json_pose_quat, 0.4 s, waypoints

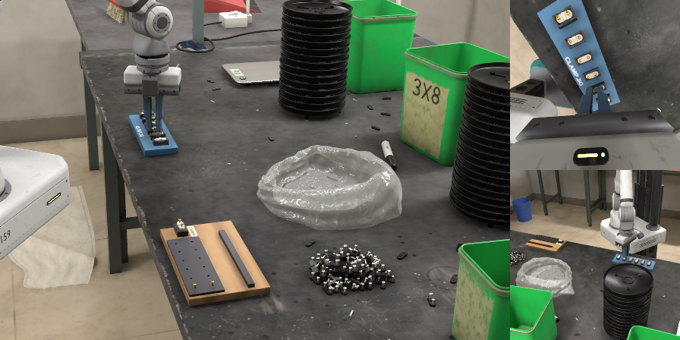R 277 343 807, 0 -1 -100, 96 29 0, 9. Camera 919 -1003 1385, -27 87 -42, 95 31 3
{"arm": {"position": [0.277, 0.343, 0.807], "rotation": [0.002, 0.595, 0.804, -0.002], "gripper": 0.009}}

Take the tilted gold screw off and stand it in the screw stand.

{"arm": {"position": [0.273, 0.342, 0.806], "rotation": [0.000, 0.159, 0.987, -0.001], "gripper": 0.010}}
